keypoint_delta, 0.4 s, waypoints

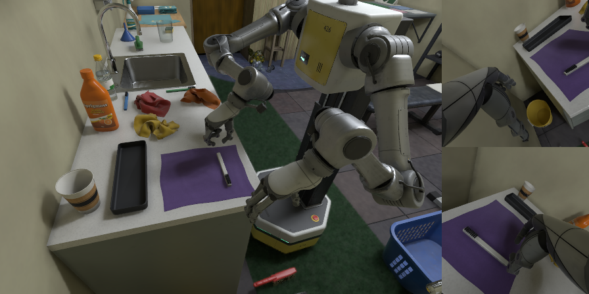R 7 512 601, -1 100 -1, -93 -1 -38, 12, tips 16 30 122, 18 71 124, 7 47 80, -11 44 71. L 142 474 328, 0 100 0, 97 0 26, 104, tips 9 10 133, 25 -112 135, 6 -113 135, -11 -113 131. Base. Camera 1505, 2 66 75, 100 -3 0

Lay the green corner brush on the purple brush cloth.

R449461637492500509511501496t500500500i500500500m500500499r500500499 L500500500500499500500500500 B500500500
